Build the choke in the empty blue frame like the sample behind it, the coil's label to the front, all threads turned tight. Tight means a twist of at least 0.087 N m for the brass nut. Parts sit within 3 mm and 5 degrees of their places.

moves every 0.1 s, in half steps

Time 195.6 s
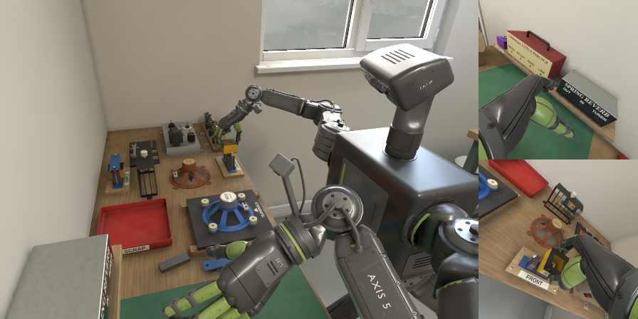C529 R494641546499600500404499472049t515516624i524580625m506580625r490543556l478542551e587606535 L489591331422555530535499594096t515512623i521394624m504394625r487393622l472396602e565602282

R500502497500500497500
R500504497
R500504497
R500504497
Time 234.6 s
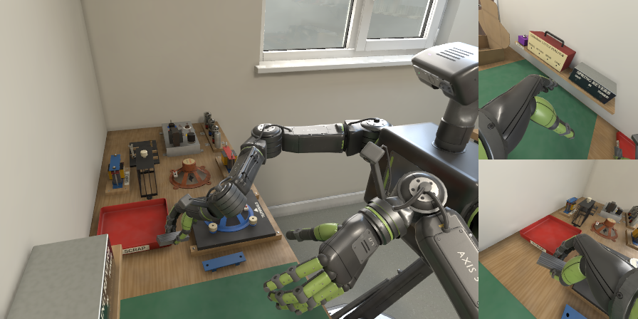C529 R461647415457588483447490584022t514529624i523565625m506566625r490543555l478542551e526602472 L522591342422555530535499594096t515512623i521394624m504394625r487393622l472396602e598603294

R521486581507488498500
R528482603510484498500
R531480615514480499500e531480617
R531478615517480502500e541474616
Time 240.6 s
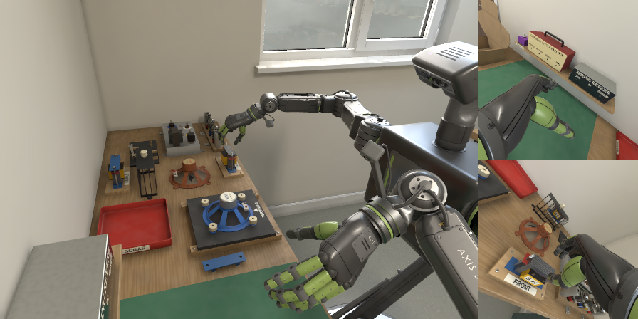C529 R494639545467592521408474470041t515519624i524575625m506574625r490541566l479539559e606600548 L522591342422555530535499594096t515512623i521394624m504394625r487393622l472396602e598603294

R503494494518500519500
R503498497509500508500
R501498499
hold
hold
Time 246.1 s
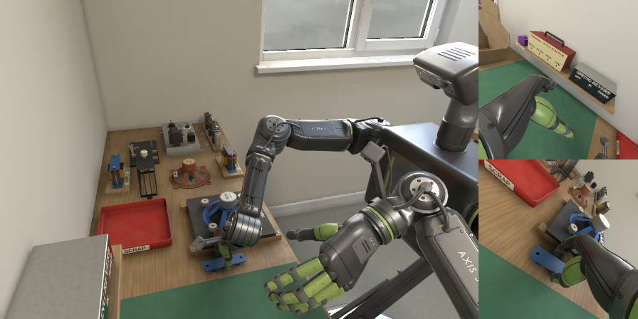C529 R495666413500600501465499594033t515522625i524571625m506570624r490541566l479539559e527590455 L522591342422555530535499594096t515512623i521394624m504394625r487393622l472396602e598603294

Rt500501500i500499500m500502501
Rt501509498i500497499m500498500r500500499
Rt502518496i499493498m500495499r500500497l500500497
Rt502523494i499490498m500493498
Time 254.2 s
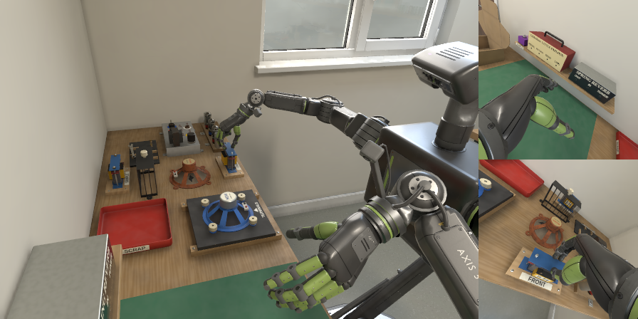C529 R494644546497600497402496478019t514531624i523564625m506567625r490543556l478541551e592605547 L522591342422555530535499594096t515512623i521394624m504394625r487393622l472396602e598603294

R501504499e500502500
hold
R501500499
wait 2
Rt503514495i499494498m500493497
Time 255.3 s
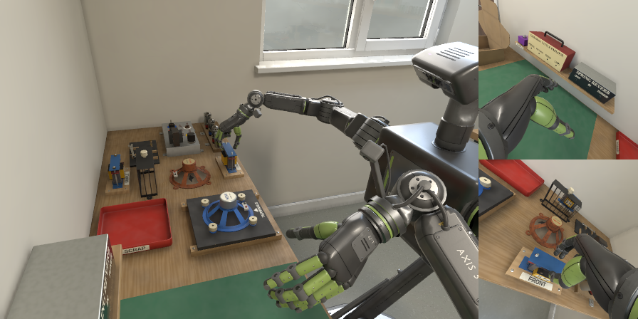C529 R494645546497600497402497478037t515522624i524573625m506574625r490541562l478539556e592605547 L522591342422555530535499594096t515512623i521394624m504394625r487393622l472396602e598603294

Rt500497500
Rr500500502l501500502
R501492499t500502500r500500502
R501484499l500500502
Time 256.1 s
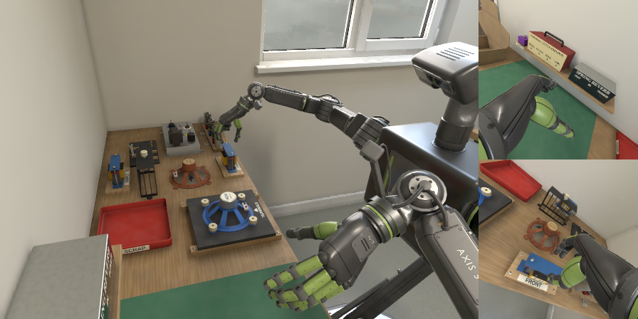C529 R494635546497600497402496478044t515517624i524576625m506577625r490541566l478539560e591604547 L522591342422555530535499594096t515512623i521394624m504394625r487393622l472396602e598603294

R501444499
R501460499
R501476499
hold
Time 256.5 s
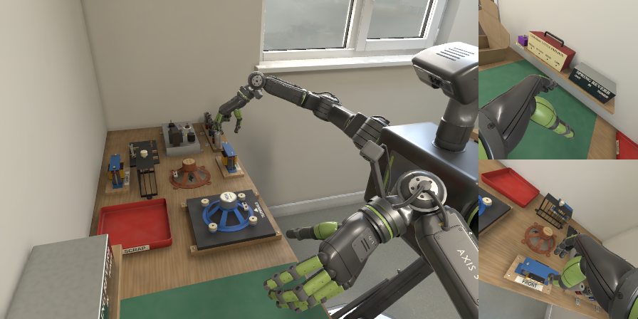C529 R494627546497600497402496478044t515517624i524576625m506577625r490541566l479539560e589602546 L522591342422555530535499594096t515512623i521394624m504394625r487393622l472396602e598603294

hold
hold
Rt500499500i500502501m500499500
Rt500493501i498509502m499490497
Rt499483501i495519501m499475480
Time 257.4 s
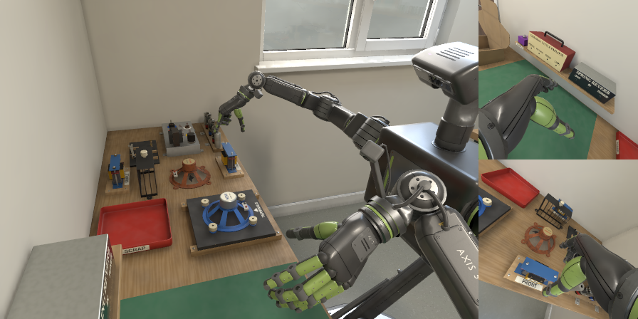C529 R494627546497600497402497478069t515489623i516602625m506544579r490541566l479539560e589602546 L522591342422555530535499594096t515512623i521394624m504394625r487393622l472396602e598603294

Ri499503499m501499494
Rm500500496
hold
hold
hold
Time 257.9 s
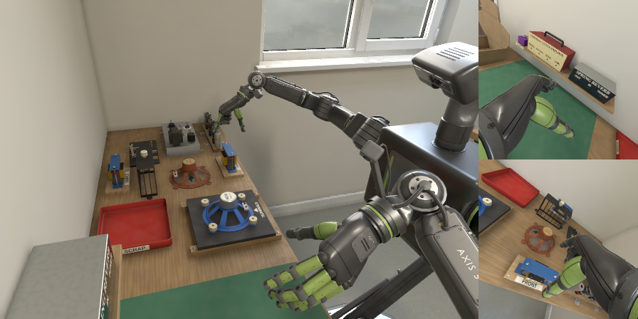C529 R494627546497600497402497478072t515488623i515606624m506543574r490541566l479539560e589602546 L522591342422555530535499594096t515512623i521394624m504394625r487393622l472396602e598603294

R511496491
R523496483
R542498471
R560498457e547538502
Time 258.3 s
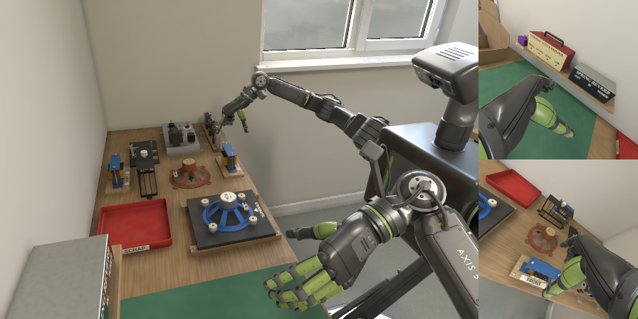C529 R498627542497600497402496478072t515488623i515606624m506543574r490541566l479539560e593605547 L522591342422555530535499594096t515512623i521394624m504394625r487393622l472396602e598603294

R578498447e558548499
R584496441
R579496442
R568498451
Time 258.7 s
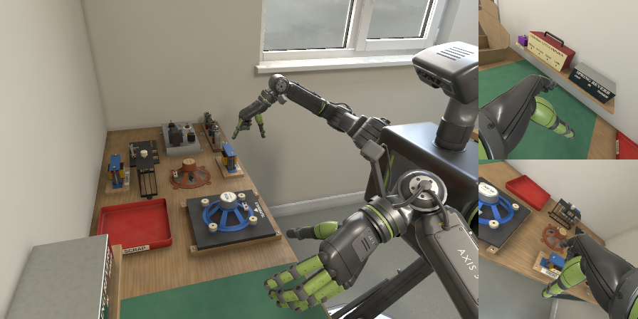C529 R515626531496600498402496479072t515488623i515606624m506543574r490541566l479539560e606614546 L522591342422555530535499594096t515512623i521394624m504394625r487393622l472396602e598603294

R549500466499498499500
R530500479
R514498488
hold
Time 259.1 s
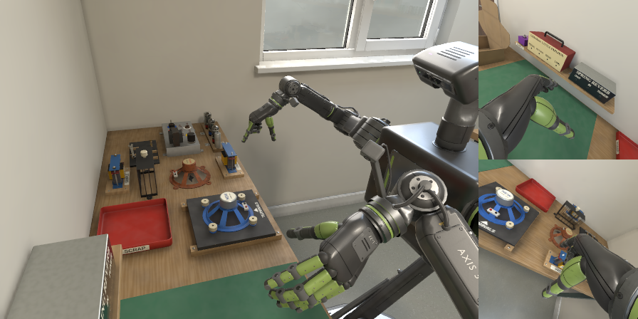C529 R523627526497600497403496478072t515488623i515606624m506543574r490541566l479539560e611617545 L522591342422555530535499594096t515512623i521394624m504394625r487393622l472396602e598603294

hold
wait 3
R499498499
hold
R500498497
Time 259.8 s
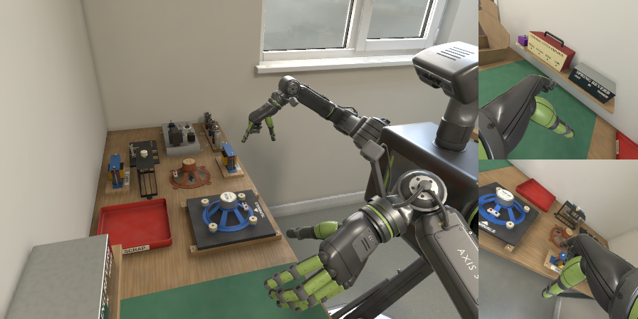C529 R523627526497600497403496478072t515488623i515606624m506543574r490541566l479539560e611616545 L522591342422555530535499594096t515512623i521394624m504394625r487393622l472396602e598603294

hold
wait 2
B500496500
B501490500
B502482500
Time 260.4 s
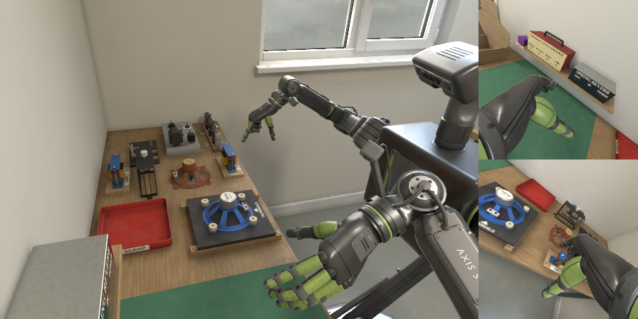C529 R522626526497600497403496478072t515488623i515606624m506543574r490541566l479539560e610616547 L522591343422555530535499594096t515512623i521394624m504394625r487393622l472396602e597603295

B502475500
B502468500
B503462499
B504456499
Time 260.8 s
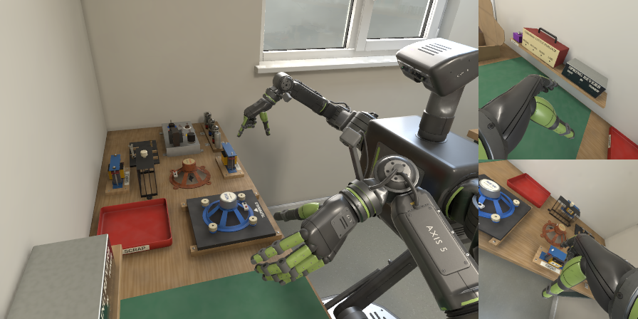C529 R517626540497600497403496478072t515488623i515606624m506543574r490541566l479539560e606616559 L517591356422555530535499593096t515512623i521394624m504394625r487393622l472396602e593603308

B504451500
B505447500
B505444499
B505441499
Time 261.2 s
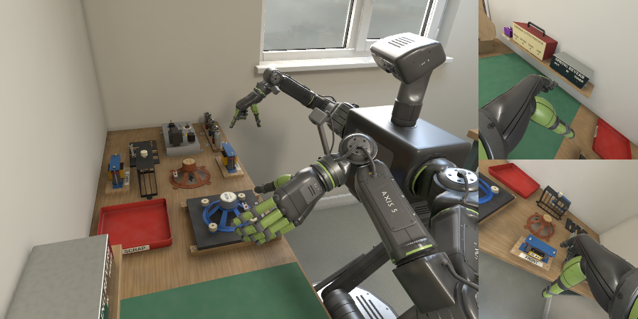C529 R509627562497600497403496478072t515488623i515606624m506543574r490541566l479539560e598616581 L508591378422555530536499593096t515512623i521394624m504394625r487393622l472396602e584603329

B505438500
B505437500
B505436499
B505436499
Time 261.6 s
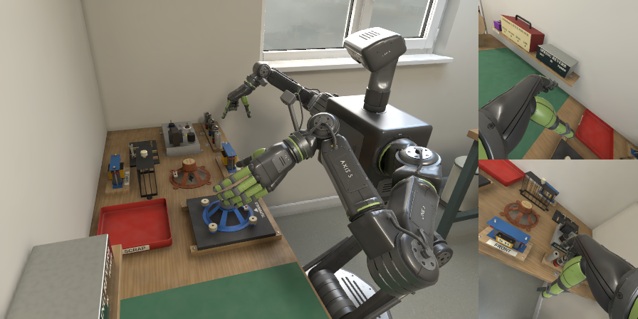C529 R501627584497600497402496478072t515488623i515606624m506543574r490541566l479539560e588616607 L500591401422555530536499593096t515512623i521394624m504394625r487393622l472396602e574603355

B505438500
B505441500
B505444499
B505447499
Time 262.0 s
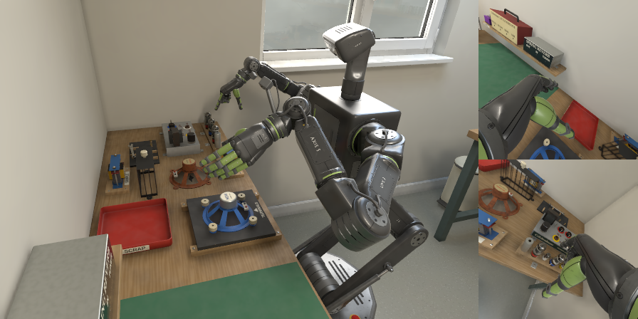C529 R490627613497600497402496478072t515488623i515606624m506543574r490541566l479539560e579616631 L489591429422555530536500593096t515512623i521394624m504394625r487393622l472396602e565603380

B504451500
B503457500
B503463500
B503469500
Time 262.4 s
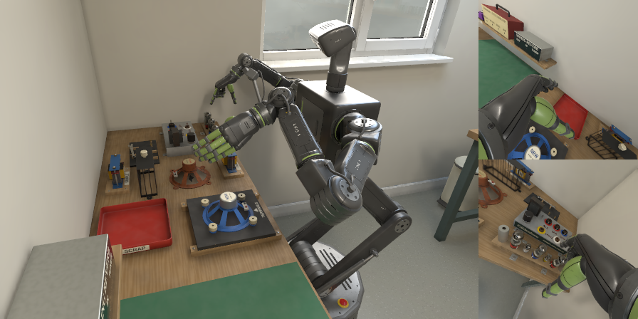C529 R483627631497600497402496478072t515488623i515606624m506543574r490541566l479539560e572616650 L482590448422555530536500593096t515512623i521394624m504394625r487393622l472396602e558603398

B502475500
B501482499
B501490499
hold
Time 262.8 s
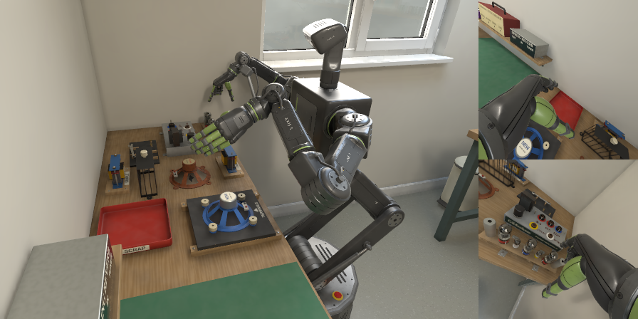C529 R481627639497600497402496479072t515488623i515606624m506543574r490541566l479539560e569616658 L479591456422555530536500593096t515512623i521394624m504394625r487393622l472396602e555603406

hold
hold
hold
hold
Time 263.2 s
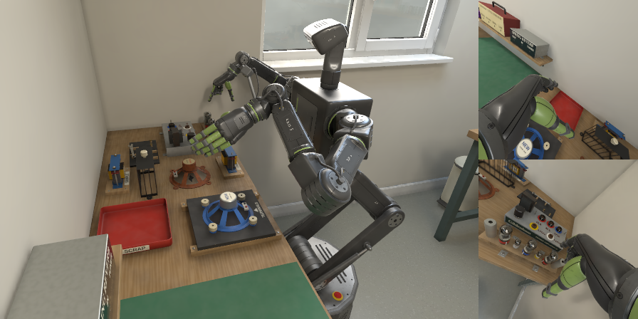C529 R481626638497600497402496479072t515488623i515606624m506543574r490541566l479539560e569616657 L479591455422555530536499593096t515512623i521394624m504394625r487393622l472396602e554603406

R488504492t500512502i499493502
R475506480503502503500t500516502i499488502
R451512461508506510500i500489501
R431520448512510519500t500509500i500489500
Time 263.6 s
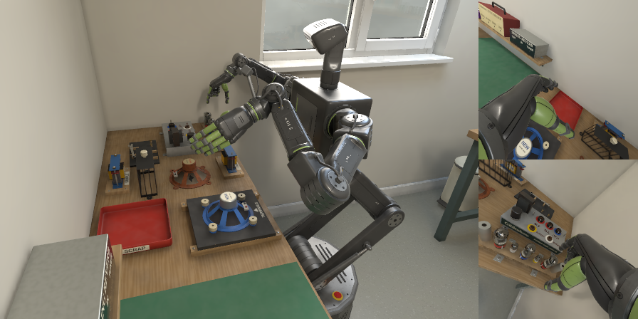C529 R475628635494600499402494481052t515502625i515594626m506543574r490541566l479539560e566614658 L479590455422555530536499593096t515512623i521394624m504394625r487393622l472396602e554603406

R415524439514512529500t500508499i500490499e461482505 L501500496
R405526432513514539500t500509499i500489500e449480502
R403524428509514541500t500510500i500488500e436468502
R403524425502512540500t500511500i500488500e423458498
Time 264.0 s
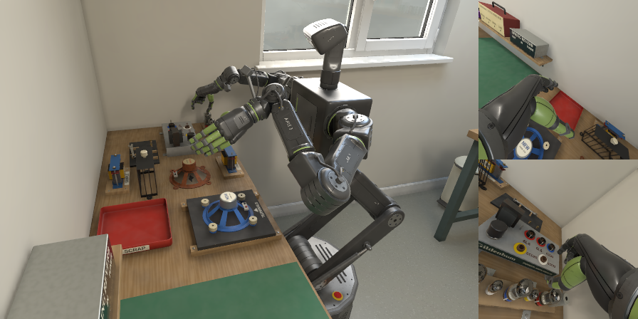C529 R454634622471595510405472489035t515512624i515581625m506543574r490541566l479539560e555608659 L479591455422555530536499593096t515512623i521394624m504394625r487393622l472396602e554603406

R400524428496512531500t500510500i500488500
R399522433491514522500t500509500i500488500
R396526433486514506500t500509500i500495500e368434458
R395528431483514495500t500505500i500494500e367448438
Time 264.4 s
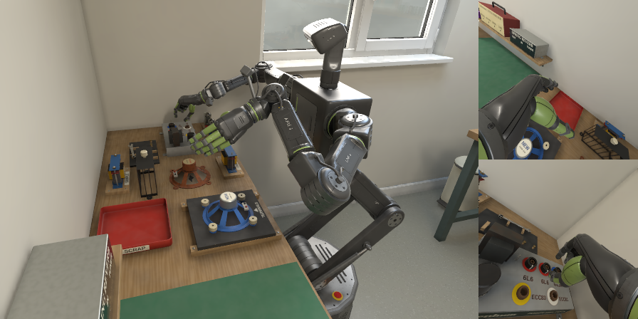C529 R431640607458590508409458500016t515524625i515568626m506543574r490541566l479539560e531594654 L479591455422555530536499593096t515512623i521394624m504394625r487393622l472396602e554603406

R393532433483516477500t500504500e361454415 L501498499
R395532437484518461500t500503499i500495499e366454395
R410538445488518454500t501514496i502486496m500500498r500500498l500500498e385464385
R429540457492516455500t500505499i500495499m500501500r500500499l501500500
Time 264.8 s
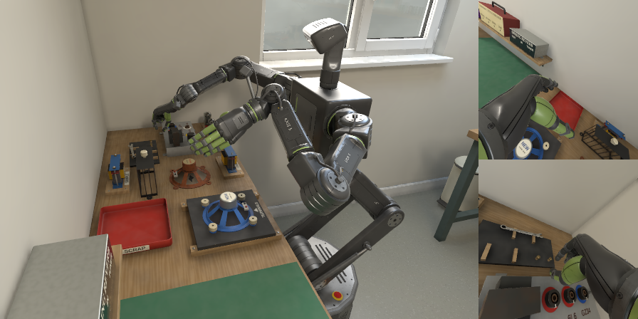C529 R410649593483599502403483515006t515531623i516561624m506543573r490541566l478539559e503585632 L479591455423556530536499593096t515512623i521394624m504394625r487393622l472396602e555603406

R455532470494512468500t501508498i501491498m500500498r500500498l500500498
R478528483498508482500t500494502i499508502m500500502r500500501l500500501
R493516496
R500504500500502500500
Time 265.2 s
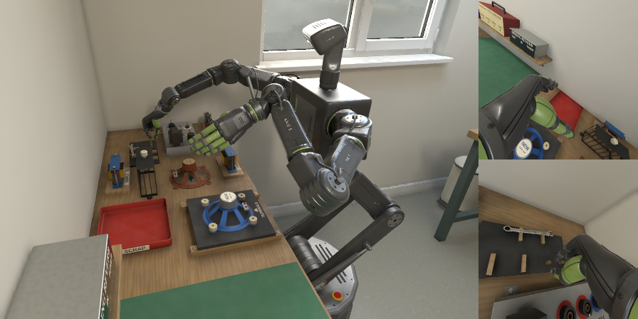C529 R404656588500600500402500521005t516532624i516561625m506543574r490541565l478539559e494587619 L479591455422555530536499593096t515512623i521394624m504394625r487393622l472396602e554603406

hold
hold
hold
hold
hold
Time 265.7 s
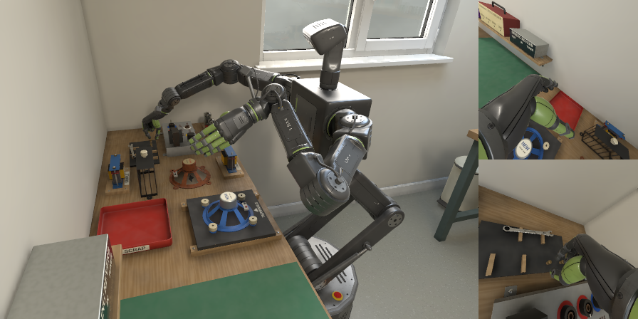C529 R404656589500600500402500522009t515530624i515564625m506544575r490541566l478539559e494587619 L479591455422555530536499593096t515512623i521394624m504394625r487393622l472396602e554603406

R503496503
hold
R503496500
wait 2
R499504499
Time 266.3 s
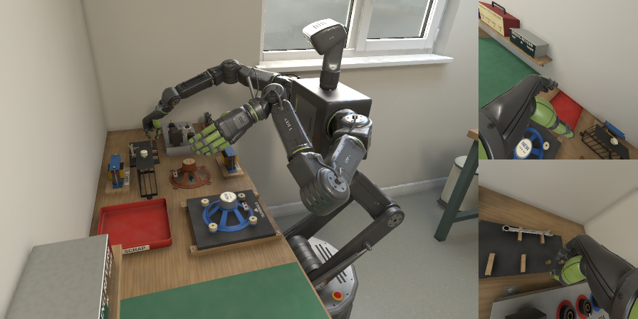C529 R404656589500600500402500522009t515530624i515564625m506544575r490541566l478539559e494587620 L479591455422555530536499593096t515512623i521394624m504394625r487393622l472396602e554603406

R494512500
R489524501500502500500
R487532499
R493530499
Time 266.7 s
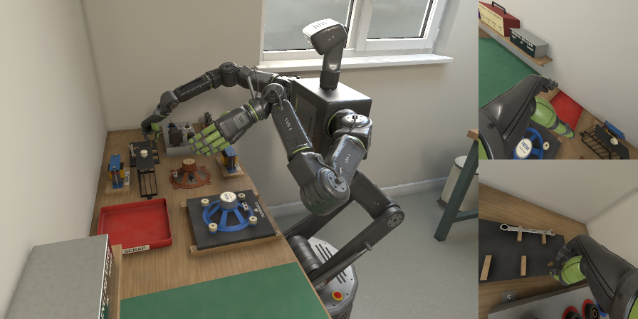C529 R401661589500600500403500523009t515530624i515564625m506544575r490541566l478539559e492590617 L479591455422555530536499593096t515512623i521394624m504394625r487393622l472396602e554603406

R497520500
R500508500
hold
hold
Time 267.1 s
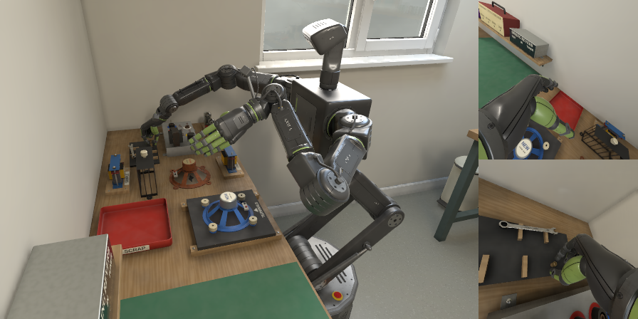C529 R401664589500600500403500523009t515530624i515564625m506544575r490541566l478539559e491592616 L479591455422555530536499593096t515512623i521394624m504394625r487393622l472396602e554603406

Rt499505500i500496500
hold
Rt500505500i500496500
Rt500504500i500496500
Rt500504500i500496500
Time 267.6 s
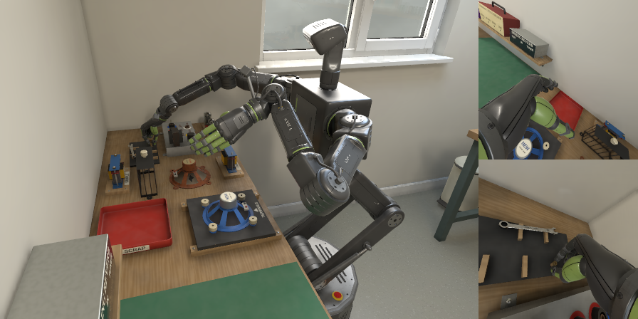C529 R401664589500600500403500523001t515535624i516559625m506543575r490541566l478539559e491592616 L479591455422555530536499593096t515512623i521394624m504394625r487393622l472396602e554603406

Rt500504500i500495500
Rt500503499i500497499m500500499
Rt501505498i501495498m500500497r500500498l501500498
Rr500500497
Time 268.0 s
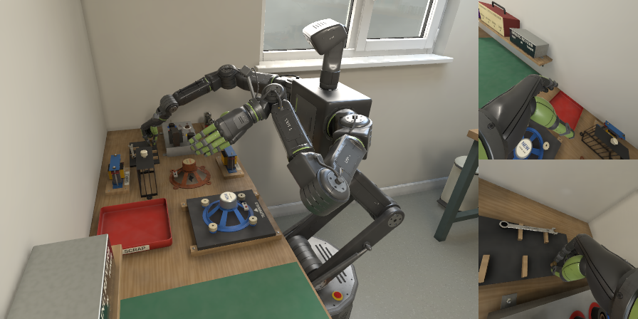C529 R401664589500600500403500523000t515536625i516558625m506544574r490541565l479539559e491592616 L479591455422555530536499593096t515512623i521394624m504394625r487393622l472396602e554603406

Rt501508498i501494498m500500497l501500497
Rt501507499i501495499m500500497r500500497
Rt501506499m500500497r500500497l500500498
Rm500500497l500501498
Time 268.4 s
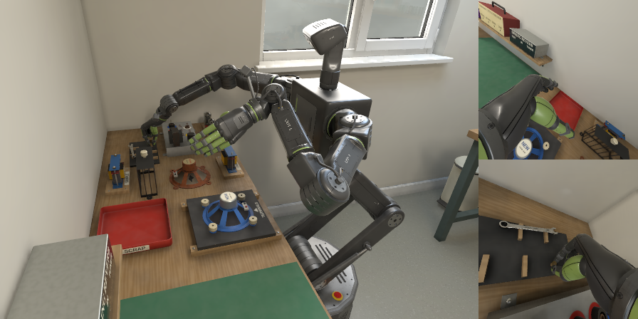C529 R401664589500600500403500523000t515537625i516557626m506544570r491541562l479539556e491592616 L479591455422555530536499593096t515512623i521394624m504394625r487393622l472396602e554603406

R501496499r499501499
R501492499
R501484499
R503470500501500501500
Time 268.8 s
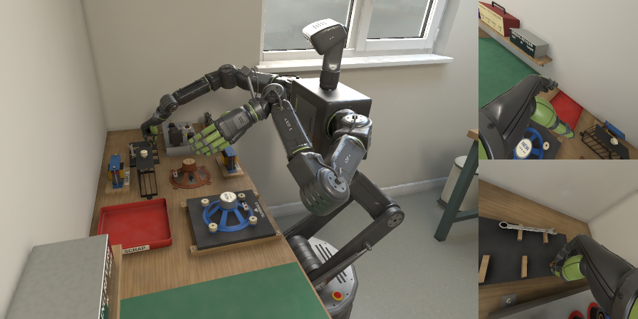C529 R401663589500600500403500523000t515539624i517555625m506544568r490541561l479540555e491592616 L479591455422555530536499593096t515512623i521394624m504394625r487393622l472396602e554603406

R504458501502500507500t500503499e509474511
R507448501501500525500e520476534
R510444501502500542500t500502501i500498501m500500506r500499505l500499505e535490556
R511446499502500551500t500502501e535508556
